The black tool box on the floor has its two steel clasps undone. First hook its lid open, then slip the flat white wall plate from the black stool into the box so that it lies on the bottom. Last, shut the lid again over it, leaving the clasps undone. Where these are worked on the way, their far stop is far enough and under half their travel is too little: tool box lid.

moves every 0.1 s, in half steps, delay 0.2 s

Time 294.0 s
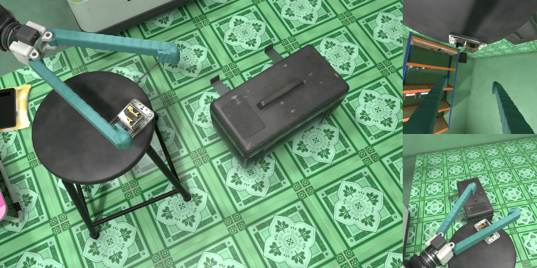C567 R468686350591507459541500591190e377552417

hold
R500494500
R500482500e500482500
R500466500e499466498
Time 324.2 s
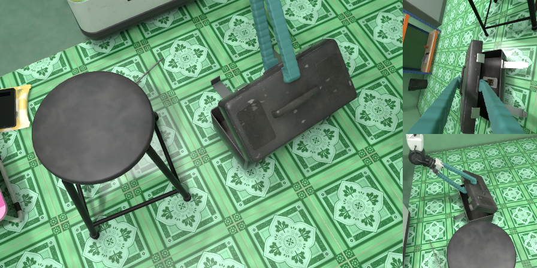C567 R544761409531570436462571560078e536562457

R484532522480494485500
R482538523480494485500
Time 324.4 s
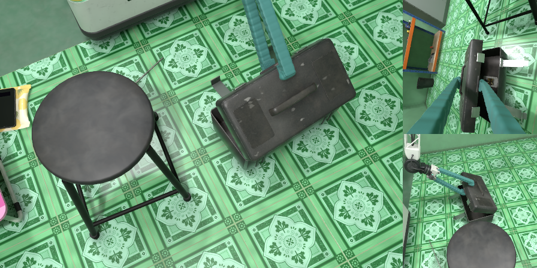C567 R543764412536564432466577555078e540576455

R483540520480496485500
R483542520483496487500
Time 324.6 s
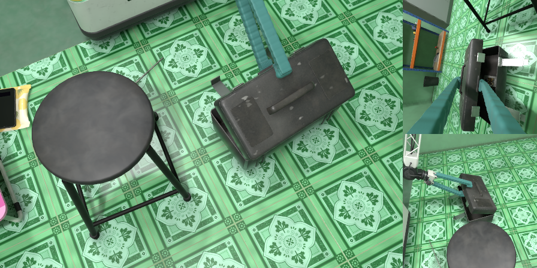C567 R541768414540559429468581549078e543591453

R485544520484494489500
R485542520489496491500
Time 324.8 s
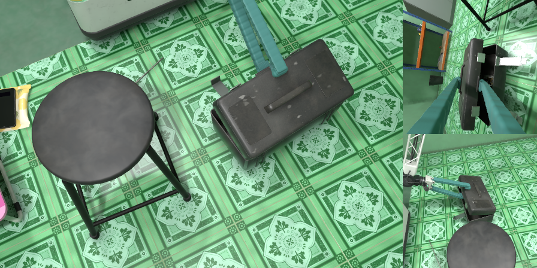C567 R540773417543553427472585545078e545606452

R487538517494496494500
R490530514
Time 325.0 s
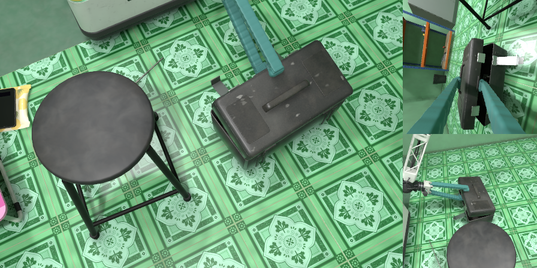C567 R538777419546548426474587541078e546619451

R490526514
R493524511
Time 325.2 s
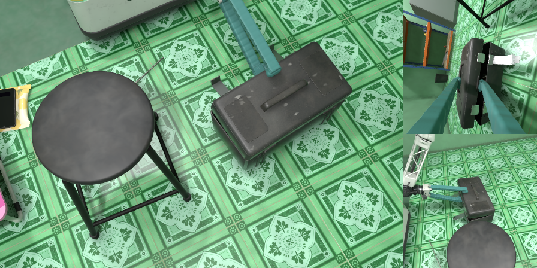C567 R537781420548547426474588540078e545627451

R494528506
R497526503
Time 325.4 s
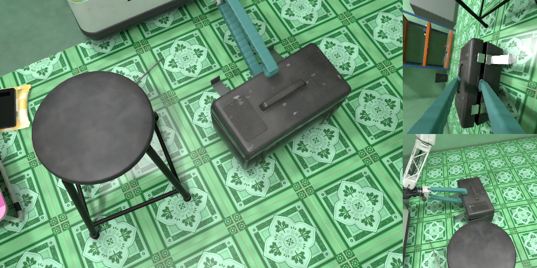C567 R537783421548547426475588539078e546631451

R500522500
R500514500
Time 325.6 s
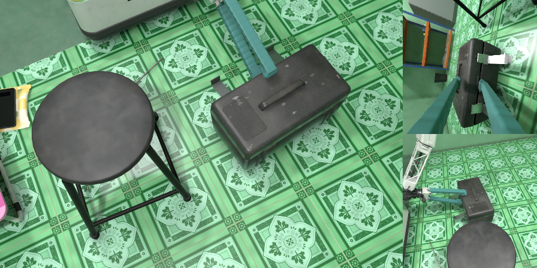C567 R536786422548547426474588539078e545634452

hold
hold
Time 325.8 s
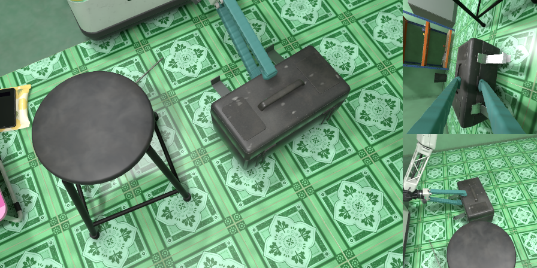C567 R536788422548547426475588539078e545636452

hold
R487486519505500503540
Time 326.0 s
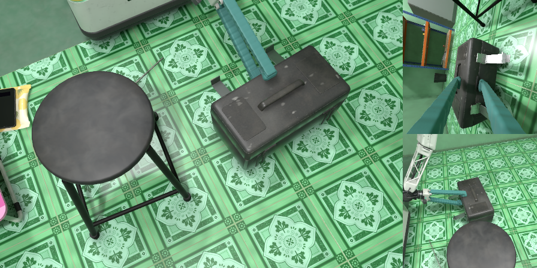C567 R536788422548547426474588539078e545636452

R476472537511500507540
R481458531516500510540
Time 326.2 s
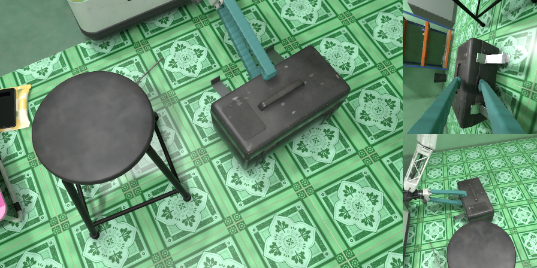C567 R535787423548548426474588540078e546634452

R491450511516500511540
R498446501516500511540
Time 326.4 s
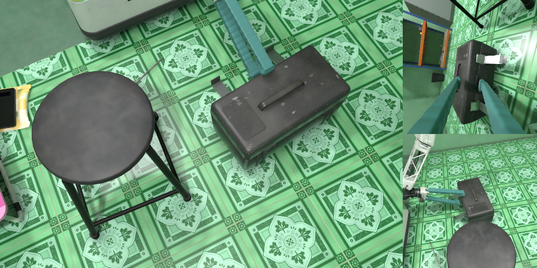C567 R533783427546553429471585545082e546626452

R501446502518500511540
R500446500518500511540
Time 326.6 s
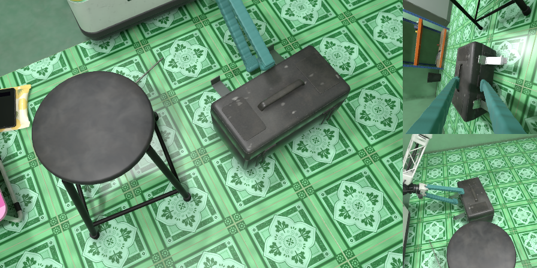C567 R533778427544558432468581549099e545612451

R500446500519500513540
R500446500519500513540
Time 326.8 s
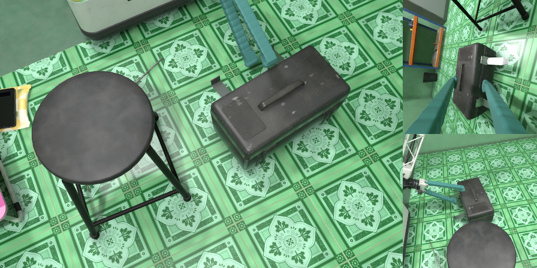C567 R533772427542564435465577554117e542597450

R500444500518500511540
R498446501518500511540
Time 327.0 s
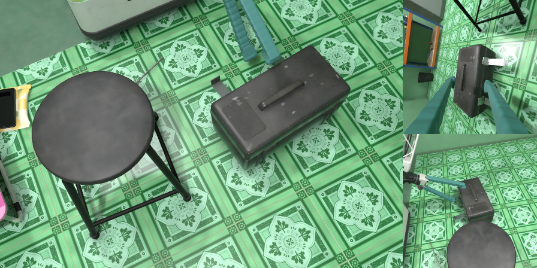C567 R533767427539569439462572558135e538581451

R500452500516500511540
R500464500514500510537
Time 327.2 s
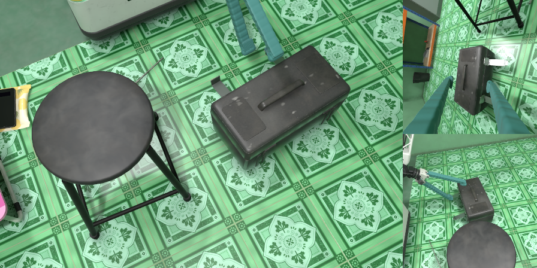C567 R533761427537573443460568562153e533566452

R500478500
R500490500505500503500
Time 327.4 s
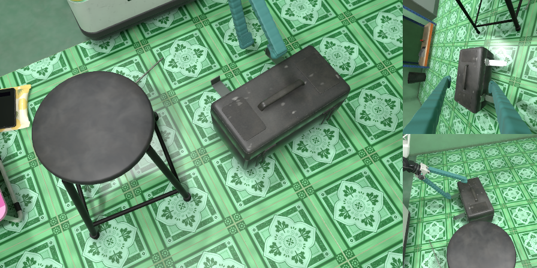C567 R533757427534577446458564565171e529555454

hold
hold
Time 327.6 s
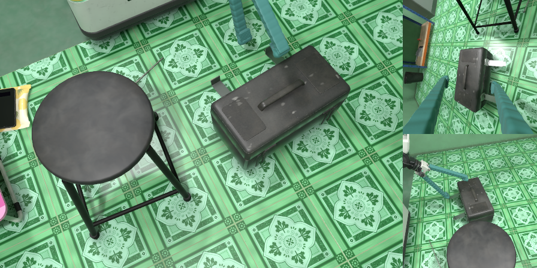C567 R533756427534578448457562566189e527551455

hold
hold
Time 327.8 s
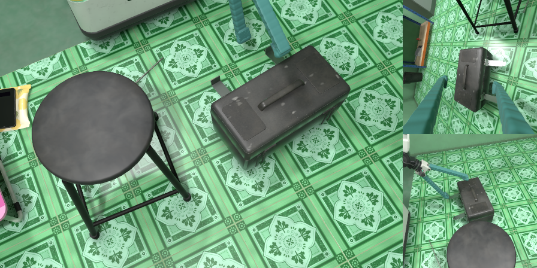C567 R533756427533579448457562566190e527551455

hold
hold
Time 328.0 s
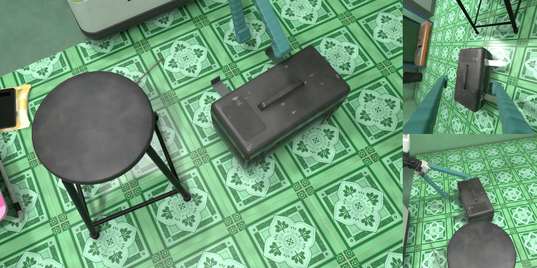C567 R533756427533579448457562566190e527551455

hold
hold
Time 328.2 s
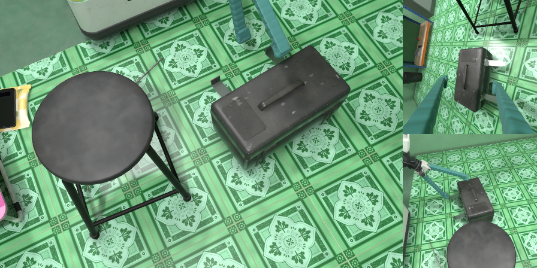C567 R533756427533579448457562566190e527551455

hold
hold
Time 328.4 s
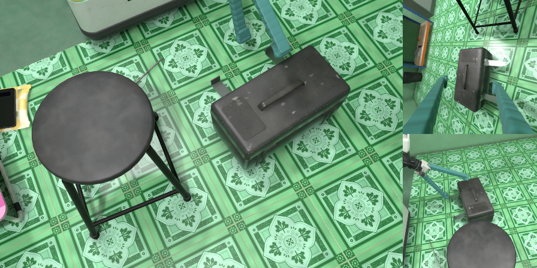C567 R533756427533579448457562566190e527551455

hold
hold
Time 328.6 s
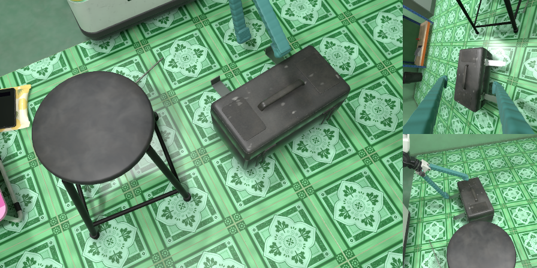C567 R533756427533579448457562566190e527551455

done
